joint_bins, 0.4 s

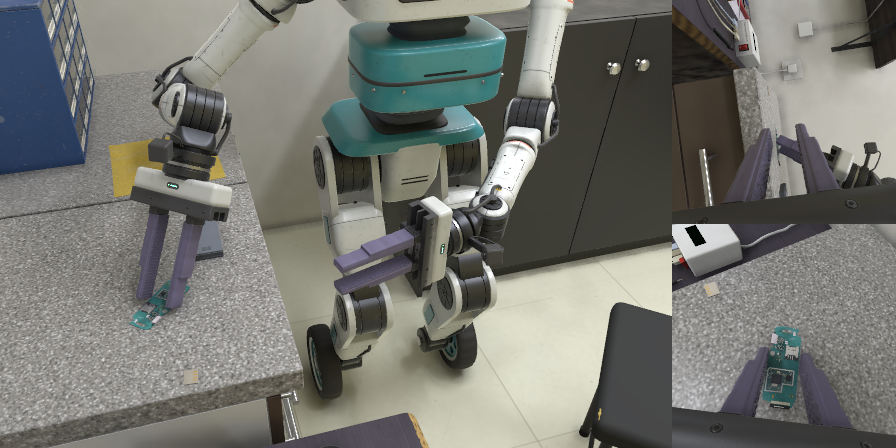R joints -14 44 22 121 -155 86 43, 412 -532 17, 45 -36 -82, -63 -78 0, 38. L joints 21 -11 -41 64 -80 33 -5, 463 -280 35, 26 -97 0, 0 0 100, 30. Torso joints 341. Camera 1064 -457 581, -78 21 -59, 27 96 -1

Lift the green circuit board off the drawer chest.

131 131 129 131 132 135 129 69 128 128 128 128 128 128 128 59 128
